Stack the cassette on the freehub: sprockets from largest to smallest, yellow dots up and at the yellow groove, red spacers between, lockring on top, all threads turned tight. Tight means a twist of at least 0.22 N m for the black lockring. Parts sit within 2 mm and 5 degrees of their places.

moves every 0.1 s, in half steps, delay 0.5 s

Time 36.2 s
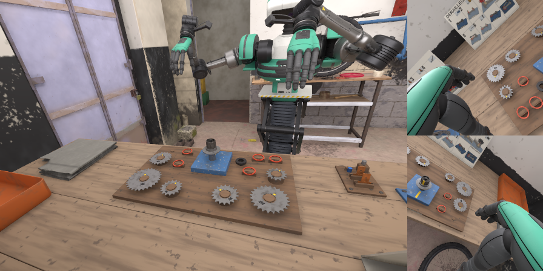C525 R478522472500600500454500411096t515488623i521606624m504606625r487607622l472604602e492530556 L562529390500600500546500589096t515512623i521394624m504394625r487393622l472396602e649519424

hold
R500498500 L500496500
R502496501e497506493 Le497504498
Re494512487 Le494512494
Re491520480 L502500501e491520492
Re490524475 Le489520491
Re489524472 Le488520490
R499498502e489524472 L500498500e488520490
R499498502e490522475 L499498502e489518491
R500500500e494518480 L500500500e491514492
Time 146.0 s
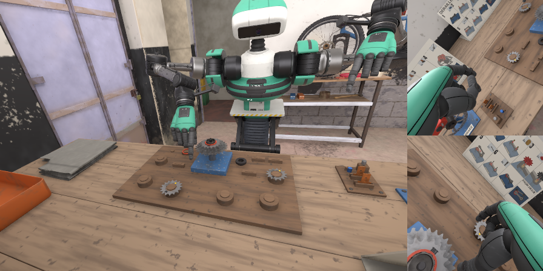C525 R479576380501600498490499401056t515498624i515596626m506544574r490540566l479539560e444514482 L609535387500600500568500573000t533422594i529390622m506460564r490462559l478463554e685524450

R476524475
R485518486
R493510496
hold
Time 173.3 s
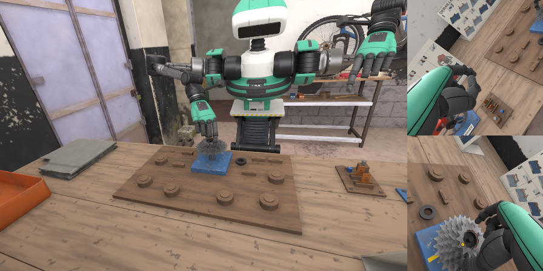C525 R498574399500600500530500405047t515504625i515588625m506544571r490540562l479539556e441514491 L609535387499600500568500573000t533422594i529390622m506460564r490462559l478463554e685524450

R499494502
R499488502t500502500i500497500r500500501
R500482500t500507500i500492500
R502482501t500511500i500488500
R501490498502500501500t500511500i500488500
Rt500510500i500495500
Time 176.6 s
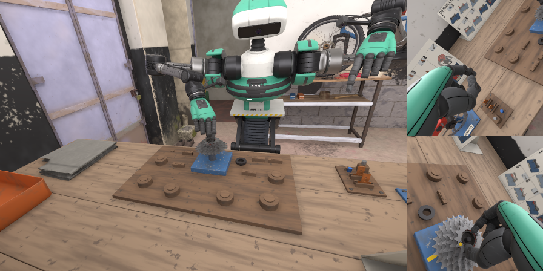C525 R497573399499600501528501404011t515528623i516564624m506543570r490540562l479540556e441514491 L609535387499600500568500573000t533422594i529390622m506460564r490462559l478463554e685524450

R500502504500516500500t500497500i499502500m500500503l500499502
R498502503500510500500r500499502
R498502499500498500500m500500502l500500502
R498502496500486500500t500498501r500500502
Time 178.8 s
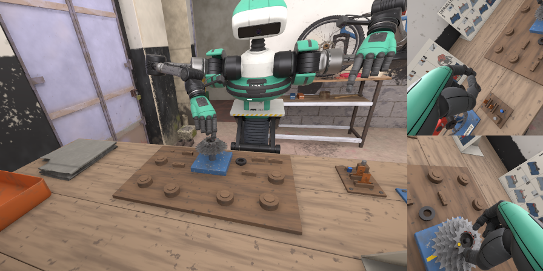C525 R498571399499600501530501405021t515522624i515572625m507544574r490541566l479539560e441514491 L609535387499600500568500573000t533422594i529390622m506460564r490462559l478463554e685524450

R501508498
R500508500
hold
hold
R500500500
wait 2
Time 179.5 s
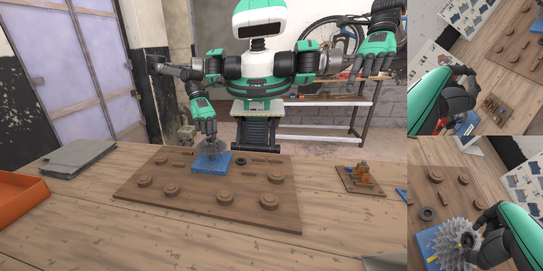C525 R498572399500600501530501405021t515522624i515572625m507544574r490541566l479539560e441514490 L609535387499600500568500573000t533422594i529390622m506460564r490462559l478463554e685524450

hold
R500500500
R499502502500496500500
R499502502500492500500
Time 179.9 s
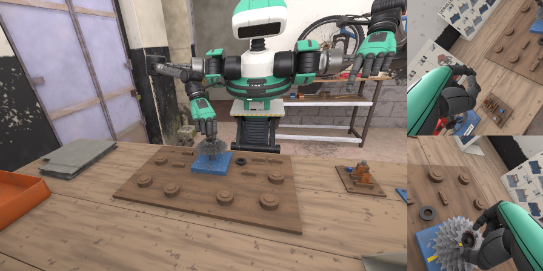C525 R498572399500600501530501405021t515522624i515572625m507544574r490541566l479539560e441514490 L609535387499600500568500573000t533422594i529390622m506460564r490462559l478463554e685524450

R499504502500492500500
R499502502500494500500
R499502502500500500500
R497502501500504500500t500499501
R498502499500496500500i500499501
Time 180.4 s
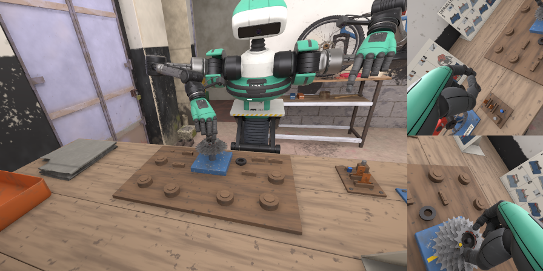C525 R498573399500600501532501405021t515522624i515572625m507544574r490541566l479539560e441515490 L609535387499600500568500573000t533422594i529390622m506460564r490462559l478463554e685524450

R499502497500486500500
R501502498500486500500
R503502499500496500500i500499500
R502502504500508500500t499499500
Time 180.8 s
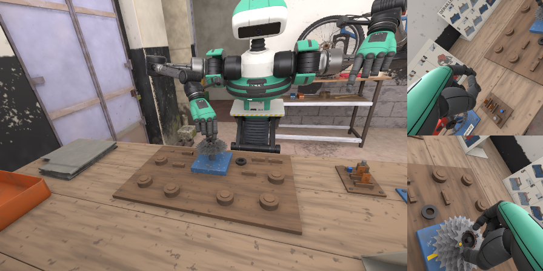C525 R498573399500600501534501406021t515522624i515572625m507544574r490541566l479539560e441515491 L609535387499600500568500573000t533422594i529390622m506460564r490462559l478463554e685524450

R500502504500516500500t499499500i500500499
R498502503500514500500
R497500501
R499500497500492500500t500501500
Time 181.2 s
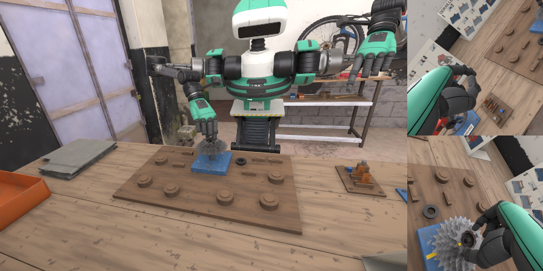C525 R498572399500600501540501408021t516522625i515571626m507544574r490541566l479539560e441515490 L609535387499600500568500573000t533422594i529390622m506460564r490462559l478463554e685524450

R500500496500484500500
R501500498500490500500
R502500501500502500500
Ri499501501
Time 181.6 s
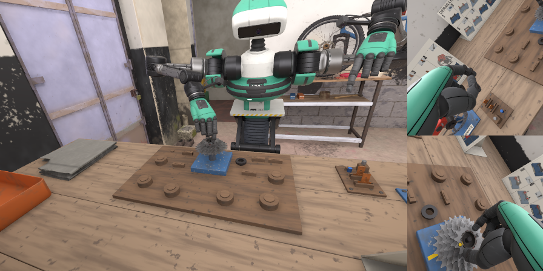C525 R498573399500600501532501405021t515521625i515571625m507544574r490541566l479539560e441515491 L609535387499600500568500573000t533422594i529390622m506460564r490462559l478463554e685524450

hold
hold
Ri500501500
hold
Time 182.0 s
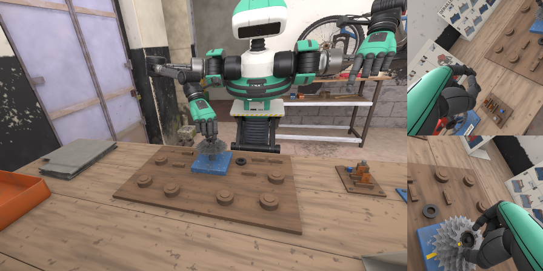C525 R498573399500600502538501408020t515522625i515571625m507544574r490541566l479539560e441515490 L609535387499600500568500573000t533422594i529390622m506460564r490462559l478463554e685524450

R500494500i500502500
R499488502
R500488500i500501500
Ri500499500
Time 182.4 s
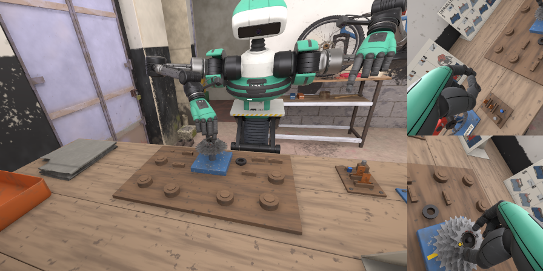C525 R498573399500600501536501407020t515522625i515571626m507544574r490541566l479539560e441515490 L609535387499600500568500573000t533422594i529390622m506460564r490462559l478463554e685524450

R500498500
hold
hold
Rt500496501i500505501
Rt500486501i500514501
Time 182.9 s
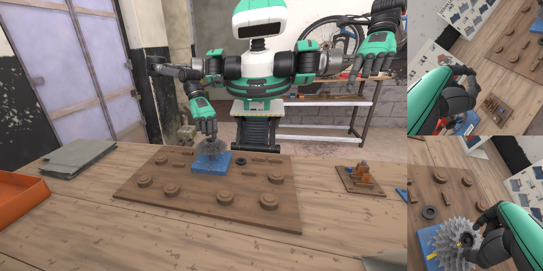C525 R498571399500600501536501407021t515522625i515573626m507544574r490541566l479539560e441515490 L609535387499600500568500573000t533422594i529390622m506460564r490462559l478463554e685524450

Rt500477501i500526500
Rt500474499i500526498
Rt501482498
Rt500488497i500508498
Rt500494498
hold
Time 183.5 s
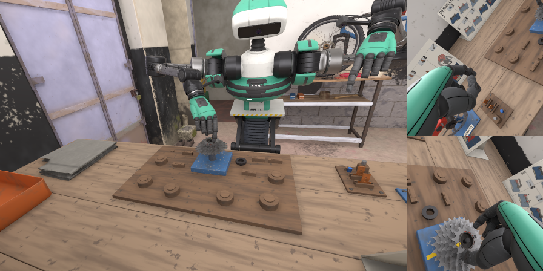C525 R498571399500600502536502407042t515509626i515587627m507544574r490541566l479539560e441515491 L609535387499600500568500573000t533422594i529390622m506460564r490462559l478463554e685524450

hold
R507500500500502500500t500506501i500493501
R517500499t500512502i500487502
R534510498497502501500t500514501i500484497
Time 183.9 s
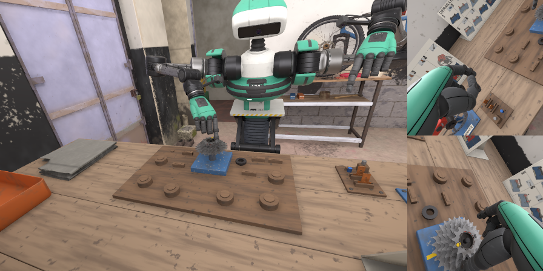C525 R498571399500600502536502407070t515489623i515604624m507544574r490541566l479539560e441515491 L609535387499600500568500573000t533422594i529390622m506460564r490462559l478463554e685524450

R547524497497504501500t500513495i500487492
R563540495500506500500t500510491i501488485
R570550495500506500500t500511484i500496493e520500442
R573556494498506499500t500506490i500497493e525502438 Le500498500
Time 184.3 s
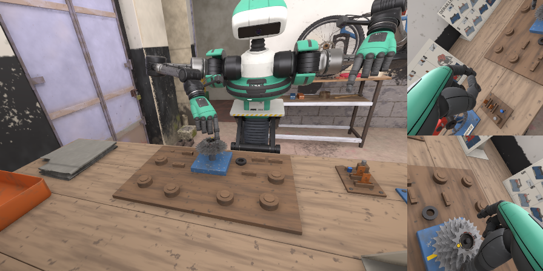C525 R499571399500600502536502407062t515494624i515598625m507544574r490541566l479539560e441515490 L609535387500600500568500573000t533422594i529390622m506460564r490462559l478463554e685524450

R567556495497506501500t500504493i500499497
R554550497497506501500t500502501i501496497l500500499
R538548500t500501498i500499498l500501500
R523534498498502499500t500501500i500498500
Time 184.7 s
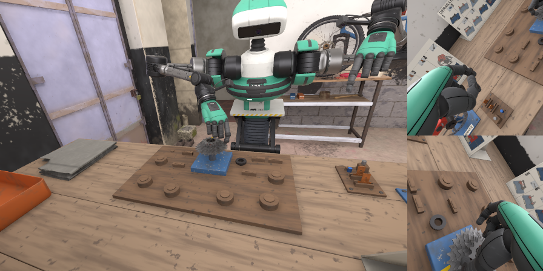C525 R511578398500600501532501405037t516511615i516581613m507544574r490541566l479539560e444515481 L609535387500600500568500573000t533422594i529390622m506460564r490462559l478463554e685525450

R511522498t500504499i500497500m500500497r500500498l500500498
R504512500t500500498i500501499m500500501r500500501l500499500
hold
Rt500498499l500500501
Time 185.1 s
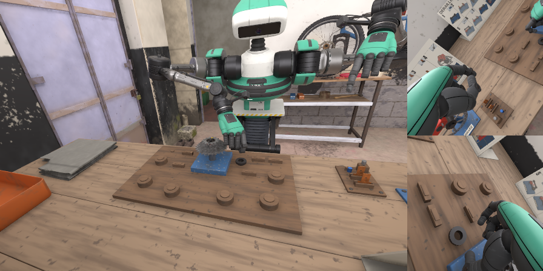C525 R522589397499600500529500404031t516515610i516578609m507544574r490541566l479539559e449517470 L609535387500600501568500573000t533422594i529390622m506460564r490462559l478463554e685524450

hold
R500502500
R499508497
R500516496
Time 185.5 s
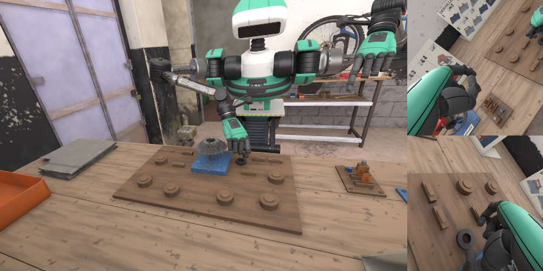C525 R524592397500600500529500404030t516516608i516578608m507544574r491540566l479539559e449519468 L609535387500600500568500573000t533422594i529390622m506460564r490462559l478463554e685524450

R500526496
R499532494
R500532496e508510488
R501528498
R500520500
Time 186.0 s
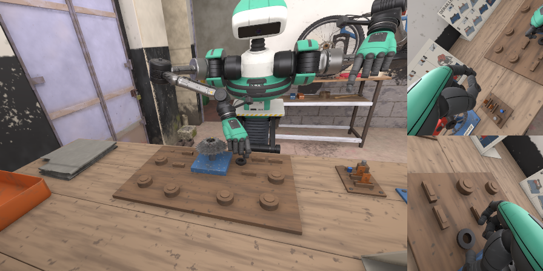C525 R524593397500600500529500404031t516515608i516579608m507544575r491541566l479539560e450520468 L609535387499600500568500573000t533422594i529390622m506460564r490462559l478463554e685524450

R497514501
hold
R497506501
R497502501500500500500
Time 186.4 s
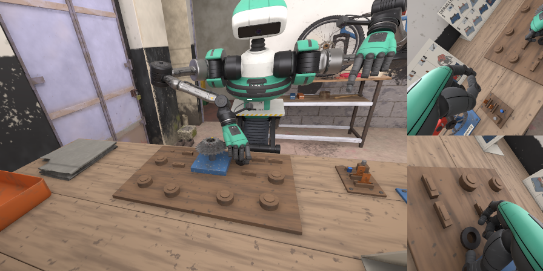C525 R524600396500600500529500404031t516515608i516579608m507544575r491541566l479539560e451522466 L609535387500600500568500573000t533422594i529390622m506460564r490462559l478463554e685524450

Rt499505499i501494500
Rt500510499i501489500
Rt500510499i501489500
Rt501510499i501494499
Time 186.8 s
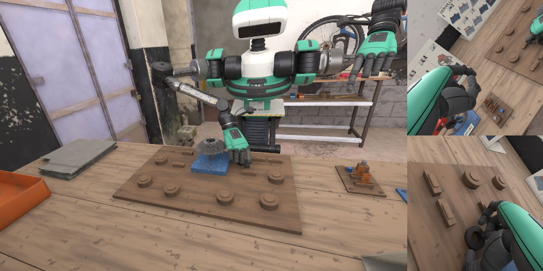C525 R524602396500600500529500404031t517515608i516579608m507544575r491541566l479539560e451523465 L609535387499600500568500573000t533422594i529390622m506460564r490462559l478463554e685524450

Rt499498499i500498498m500500499r500500499
Rt500500498i501495497m500500497r500500497l500500498
Rt500503498i501492497l501500497
Rt501506498m500500497r499500497
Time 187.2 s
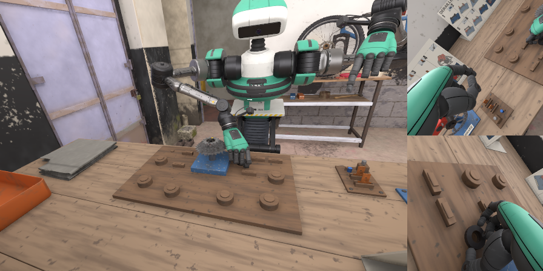C525 R524602396499600500528500404021t517522607i517571608m507544575r491541566l479539560e451524465 L609535387499600500568500573000t533422594i529390622m506460564r490462559l478463554e685524450

Rt500508498i501492498m500500497r499500497l501501497
Rm500500497r500500497
Rm500500497r500500497l500500498
Rt501507498m500500497r500500497l500500498
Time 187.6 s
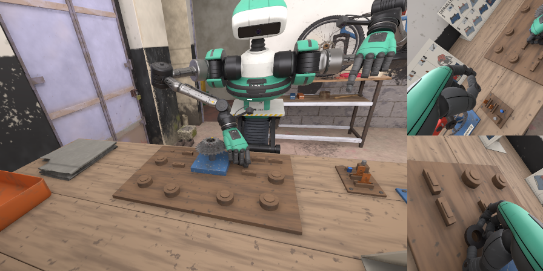C525 R524602396500600500529500404021t516521606i517569607m507544573r491541565l479539558e451524465 L609535387499600500568500573000t533422594i529390622m506460564r490462559l478463554e685524450

hold
R500494500m500500497r500501497l500501498
R500488500
R500474500m500500497l500501498
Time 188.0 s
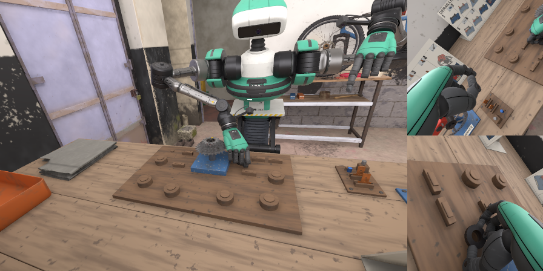C525 R524602396500600500529500404019t516523606i517569608m507544569r490541561l479540555e451524465 L609535387499600500568500573000t533422594i529390622m506460564r490462559l478463554e685524450

R499460502500498500500
R497446501500492500500m500501498r500501499l500501499
R494438501500482500500
R491440504500474500500e492464523
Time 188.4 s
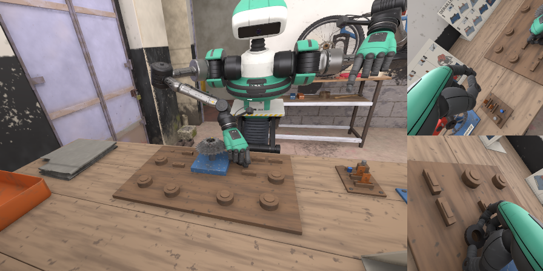C525 R524601396500600500529500404019t517523606i517570608m507544565r490541557l478540552e451523466 L609535387499600500568500573000t533422594i529390622m506460564r490462559l478463554e685524450

R488448504503468499500
R486458503503464499500
R486464500500462500500
R486470500500460500500
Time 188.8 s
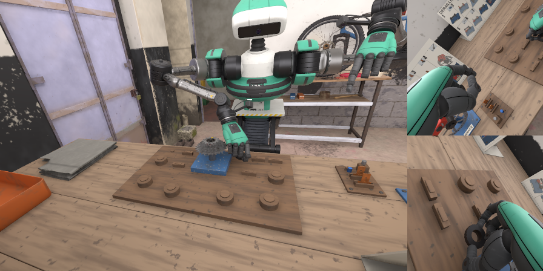C525 R523591396499600500534500406019t517523606i517570608m507545563r490542556l478541551e449518469 L609535387499600500568500573000t533422594i529390622m506460564r490462559l478463554e685524450

R485474502500460500500
R483480504500460500500
R485480502500462500500
R486484503500462500500
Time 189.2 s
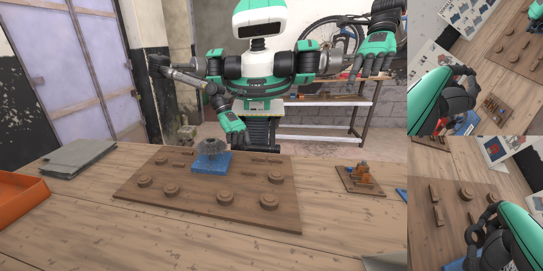C525 R521583396499600501553501415019t517523606i517570608m507545563r490542556l478542551e447514473 L609535387499600500568500573000t533422594i529390622m506460564r490462559l478463554e685524450

R486484503500460500500e500510496
R485486502500460500500e503508492
R485486502500460500500e505508489
R486488503500462500500
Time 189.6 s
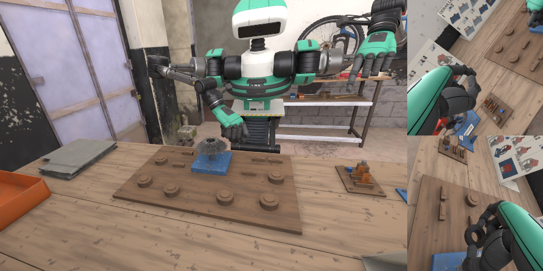C525 R518578397499600500574500433019t517523606i517570608m507545563r490542556l478542551e446516476 L609535387499600500568500573000t533422594i529390622m506460564r490462559l478463554e685524450

R486490503500462500500
R486492503502462501500
R486492500502460501500
R485494502500460500500
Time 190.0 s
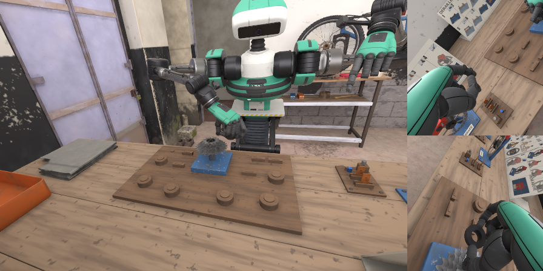C525 R515575397499600500589500455019t517523606i517570608m507545563r490542556l478542551e446518475 L609535387499600500568500573000t533422594i529390622m506460564r490462559l478463554e685524450

R485492502500462500500
R486494503500462500500e514498478
R486494503502462501500
R485496502502462501500
